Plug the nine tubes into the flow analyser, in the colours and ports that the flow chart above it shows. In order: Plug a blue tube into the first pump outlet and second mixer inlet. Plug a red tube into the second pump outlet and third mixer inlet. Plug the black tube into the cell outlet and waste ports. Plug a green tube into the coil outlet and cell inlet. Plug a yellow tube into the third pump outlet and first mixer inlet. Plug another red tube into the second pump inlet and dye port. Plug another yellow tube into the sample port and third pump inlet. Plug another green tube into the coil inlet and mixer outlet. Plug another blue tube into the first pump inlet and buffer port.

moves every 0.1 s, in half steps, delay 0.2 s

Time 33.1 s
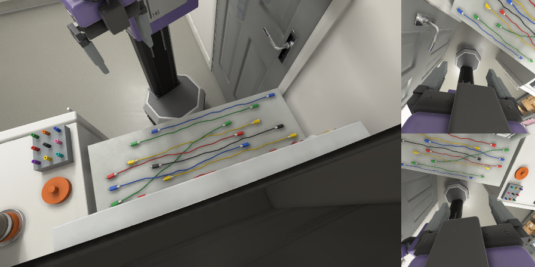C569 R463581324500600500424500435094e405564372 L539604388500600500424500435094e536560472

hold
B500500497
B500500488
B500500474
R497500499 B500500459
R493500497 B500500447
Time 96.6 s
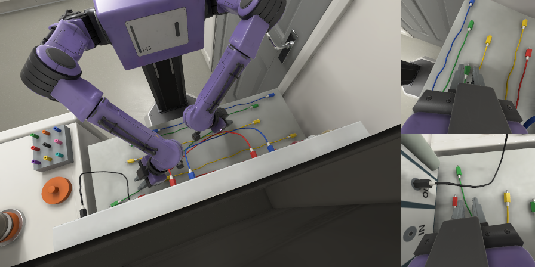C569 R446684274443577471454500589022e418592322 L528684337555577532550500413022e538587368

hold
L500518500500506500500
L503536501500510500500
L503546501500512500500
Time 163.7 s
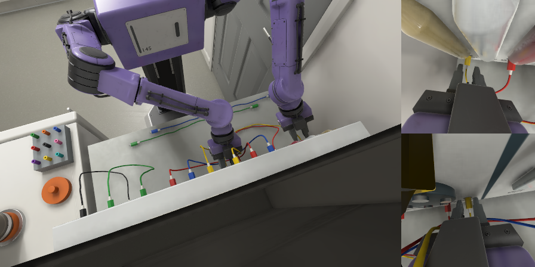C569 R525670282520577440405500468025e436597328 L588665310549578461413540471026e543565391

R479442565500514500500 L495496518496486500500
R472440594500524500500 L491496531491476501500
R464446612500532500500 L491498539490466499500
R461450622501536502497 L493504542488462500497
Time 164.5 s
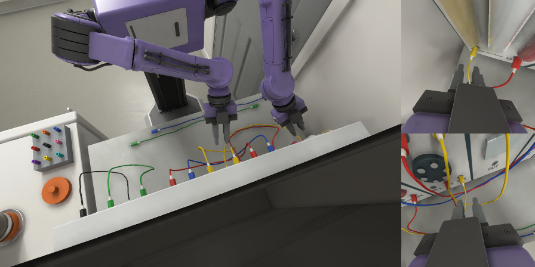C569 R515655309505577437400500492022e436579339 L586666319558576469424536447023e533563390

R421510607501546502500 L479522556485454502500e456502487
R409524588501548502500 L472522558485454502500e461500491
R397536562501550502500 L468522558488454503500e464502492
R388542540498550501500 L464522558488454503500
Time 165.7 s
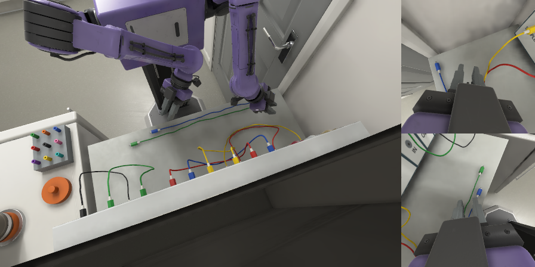C569 R464668330456577454427500569022e422576334 L570676347567574502488513402023e521563386

R387548448501548502500 L459522540488456503500
R399550448498548501500 L465528534488456503500
R422550452498542501500 L473534522488460503500
R446548459498534501500 L483538511489466502500
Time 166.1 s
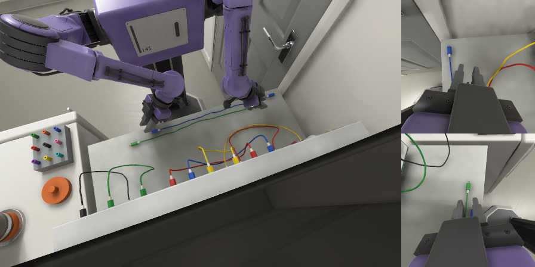C569 R444676321444577469450499586022e409581327 L563680354565575513514505401023e520564385

R471534473498522501500 L491528501
L497516499497490499500
hold
hold
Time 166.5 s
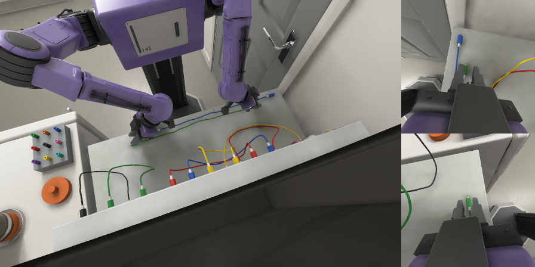C569 R434684315439576479467499595022e406586324 L560685356561577521532500405023e521568381

hold
hold
hold
L501498502
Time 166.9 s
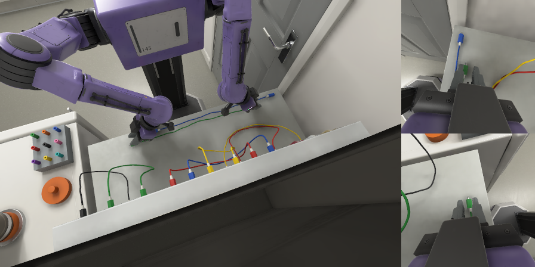C569 R434684315439576479468500595022e406586324 L560685356561576521533500405023e521568381

L500496504
L500494507
L498494508
hold
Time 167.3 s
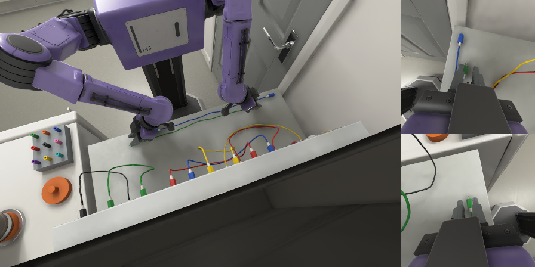C569 R434684315439576479468500595022e406586324 L560685356561576521533500405023e521567381

hold
hold
R500504500 L501502502
R497520499502500499500e496518490 L499516503501502502500
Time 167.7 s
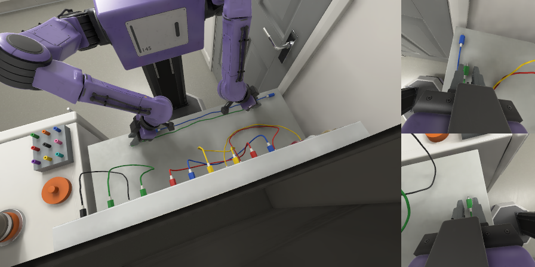C569 R434684315439576479468500595022e406586324 L559684357561576521533500405023e521567382

R496538498 L498532504
R496544498 L495542503e515524474
R498540497 L498538501e518524477
R500528500 L500528500e517518482
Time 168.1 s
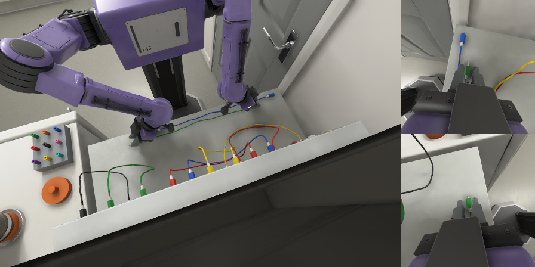C569 R434689314439577480468499595022e406589322 L559688358561577521532501405023e521569379

R500516500 L501516502e508510490
L500506500
hold
hold
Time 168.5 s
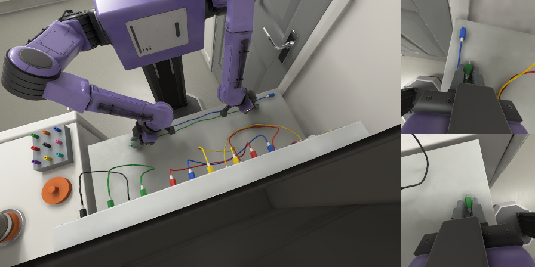C569 R434692314439577480468499595022e407592321 L559692358561577521532501405022e524572377

R500500500500502500487 L500500500500500500487
hold
hold
hold
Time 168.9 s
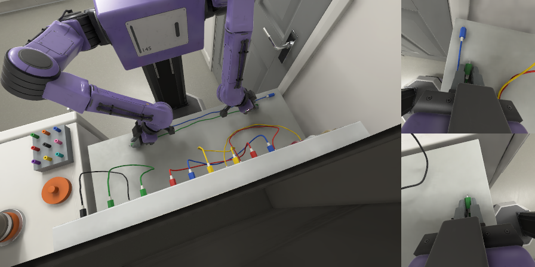C569 R434692314439577480468499595014e407592321 L559692358561577521532501405015e524572377

R500496500500498500494 L498496501500502500500
R500472500500494500500 L494474499498506501494
R503444501499486498500 L486448497498514501500
R506418501499476498500 L461426491497526502500
R508406502500464500500 L434418489494536502500
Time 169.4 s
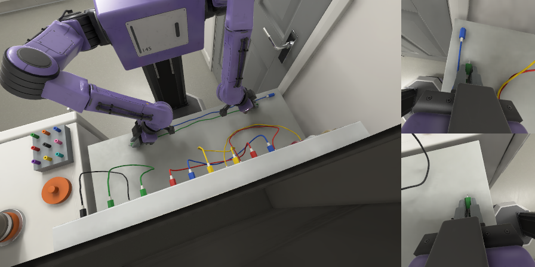C569 R434689314440577478466499594014e406589322 L558689357561577518529500404015e523569380

R512406500501458502500 L410422485494544502500
R515412498501454502500 L398428481494546502500e486450580
R517422494500454500500 L392436478495548503500e512464568
R518430491498454501500 L388442476493548504500e540476553
